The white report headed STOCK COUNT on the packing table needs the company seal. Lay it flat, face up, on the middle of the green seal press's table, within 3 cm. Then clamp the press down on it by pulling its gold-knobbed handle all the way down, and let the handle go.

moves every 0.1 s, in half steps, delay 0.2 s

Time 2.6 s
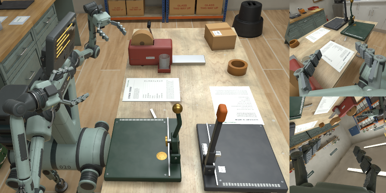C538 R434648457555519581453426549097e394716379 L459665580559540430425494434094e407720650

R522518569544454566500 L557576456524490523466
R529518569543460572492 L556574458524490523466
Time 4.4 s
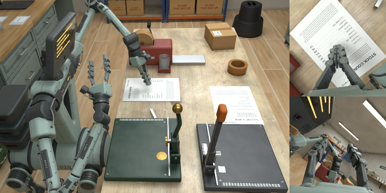C538 R446652499491448585588456482062e411732390 L496717552531593479445500416000e426636629

R515498543516476541500 L500526500
R520502559517470553500 L500522500
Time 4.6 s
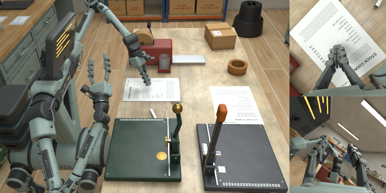C538 R446652501492445583591462484062e412733390 L496718552531593479445500416000e427636629

R520514570513470555500 L500518500
R516526572507474554500 L497516501
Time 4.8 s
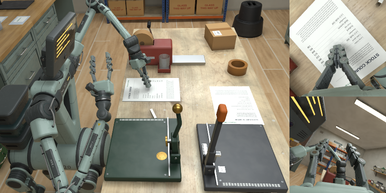C538 R448652506494438579597479492056e417737395 L496721552531593479445500416000e428636629

R512536571501476549500 L489508504
R509544569498478546500 L477506507
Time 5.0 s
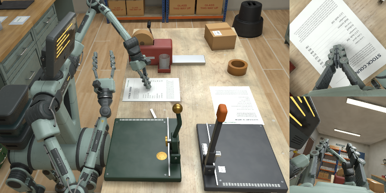C538 R450654514498434575600500503056e423743403 L496723552531593479445500416000e428636629

R503548568495480542500 L462506510
R495552564492480539500 L449506513
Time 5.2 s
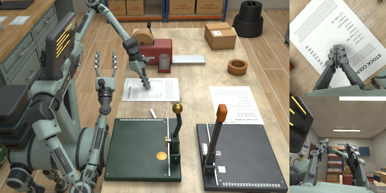C538 R451658522503434575598518512056e426747410 L494723553532593479445500416000e428636629

R491556560490482535500 L444506515
R488560556488482534500 L448506515
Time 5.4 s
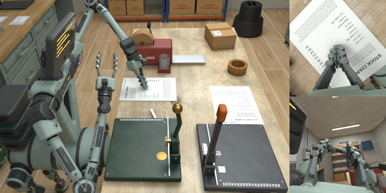C538 R451663530508436576592533519056e427751415 L490723554532592479445500416000e425637631

R484562552488482534500 L455506514e473520524
R479564548486482533500 L464504509
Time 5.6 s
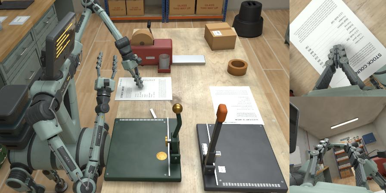C538 R450670536511439579586546524056e427753418 L484723555532592479445500416000e420638634

R476566544485480531500 L479496506
R473566538487480531500 L492480503501500503507
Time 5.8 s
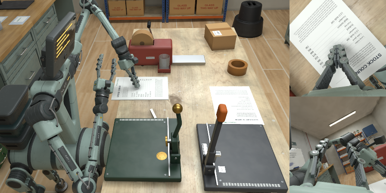C538 R448677542513445582577558527056e426755421 L480723557532592479445500416000e417640637

R472570531486482533500 L498446504498502499500
R472572526483480536500 L500422509494506495515
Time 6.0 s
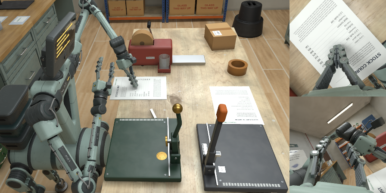C538 R445684547513450586567568530056e425756421 L478722557531593479445500416000e415641639

R474576521482480538500 L500424518488512488500
R479580516479482539500 L500436527482518482527
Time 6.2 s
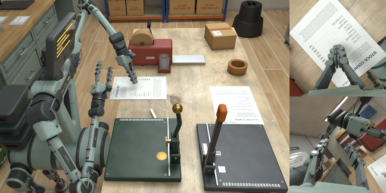C538 R442692550513457589555578530056e423757421 L478715558532592478444499417000e412642640

R485580513475484541500 L499446529478522481500
R490582511474486541500e518466471 L501450530478522481517
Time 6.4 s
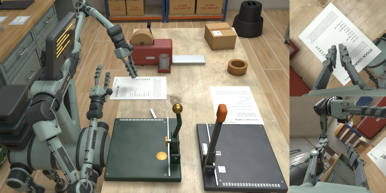C538 R439701552512465593540587528056e422756418 L478707560536589471440498420015e407648645

R496582509471490537500e525466476 L501450530480520481500
R500576509471492533500e524474487 L500450531480520481518
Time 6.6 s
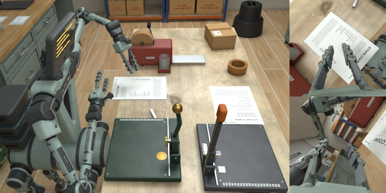C538 R437710553511476596524595521056e422754415 L478701563539583460433496426029e402663652

R500560509475494524500e522482495 L499450530478520481500
R501544507481498515500e518488500 L499450529478520481518
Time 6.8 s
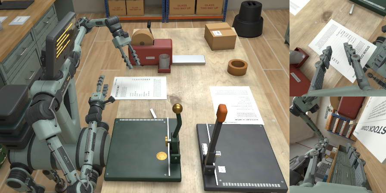C538 R437719554511488599510599511056e424751413 L478695567542576450427496432040e401679656

R500522504e511494501 L499450529481522480500e508582488
R499506502497500501500e504498500 L499450529481520480514e506562487
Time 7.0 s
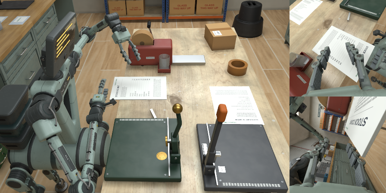C538 R437725555510497599502600503056e426749412 L477689570543568441422496438052e402695656

Re502500501 L499458526481518484500
L499466520486514487500
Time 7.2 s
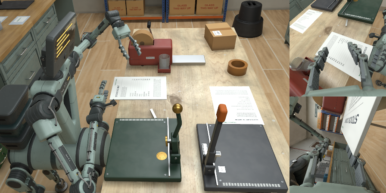C538 R437727555510499600500600501056e427748412 L477684573543560432417498445064e404704655

L502480510493508492500
L501494503
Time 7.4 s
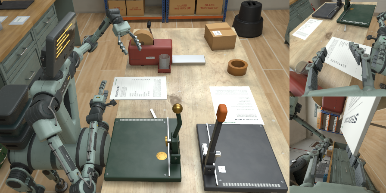C538 R437727556510500600500600500056e427748412 L477679576542552426413499451070e404710653

hold
hold
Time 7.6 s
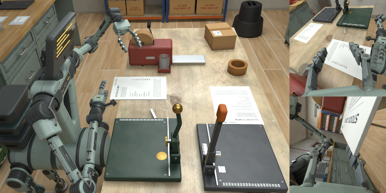C538 R437727556510500600500600500056e427748412 L477678577541550424412500453070e405712653

R512500497500504500494
R524502496500510500485
R531504495500516500500
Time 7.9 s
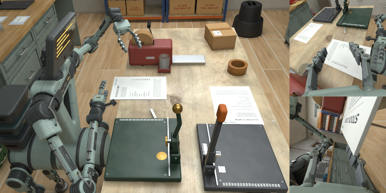C538 R437727556510500600500600500056e427748412 L477678577541550424412500452070e405712653

R536504495500518500477
R538504494500518500500
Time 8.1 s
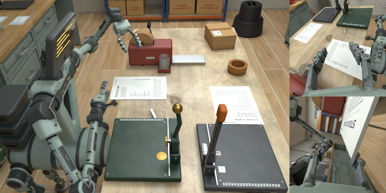C538 R440727555513500599500600500056e426750413 L477678577541550424412500452070e405712653

R538504494500518500478
R531502495500516500500
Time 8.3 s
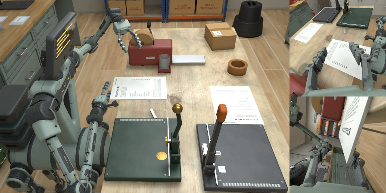C538 R443727555520500598500600500050e422753414 L477678577541550424412500452070e405712653

R524502496500512500500
hold
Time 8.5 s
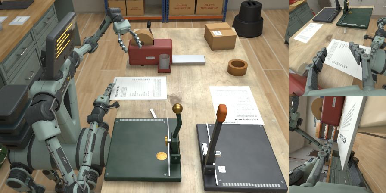C538 R448728554526500596500600500028e419756416 L477678577541550424412500452070e405712653

R504500500
hold
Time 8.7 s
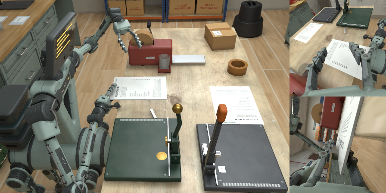C538 R450728553531500595500600500028e416758417 L477678577541550424412500452070e405712653

R500500500500502500472
hold
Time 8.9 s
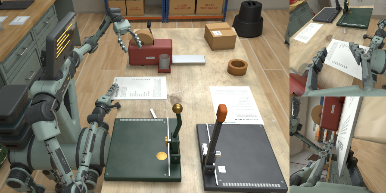C538 R451728553531500595500600500028e416759417 L477678577541550424412500452070e405712653

hold
hold
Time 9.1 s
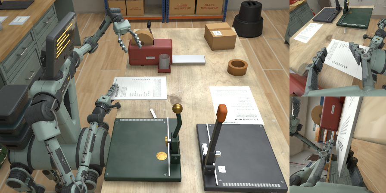C538 R451728553532500595500600500028e416759418 L477678577541550424412500452070e405712653

hold
hold
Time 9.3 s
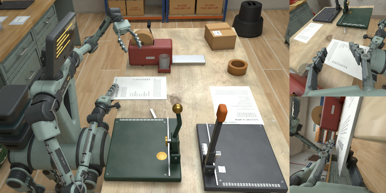C538 R451728553532500595500600500023e415759418 L477678577541550424412500452070e405712653

hold
R500500500
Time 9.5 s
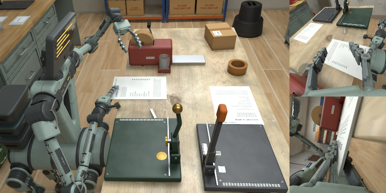C538 R451728553532500595500600500004e415759418 L477678577541550424412500452070e405712653

hold
hold
Re512492494
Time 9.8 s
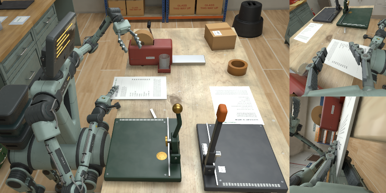C538 R451728553532500595500600500003e415759418 L477678577541550424412500452070e405712653

Re526480488
R499498502500498500500e536472484
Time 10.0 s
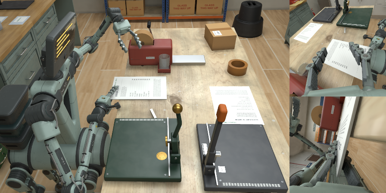C538 R451728553532500595500600500003e415759418 L477678577541550424412500452070e405712653

Re538470485
R500500500e536468484
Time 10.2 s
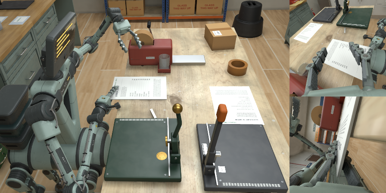C538 R451728553532500595500600500003e418757417 L477678577541550424412500452070e405712653

R504488502e538472494
R509464509500502500500e545482513
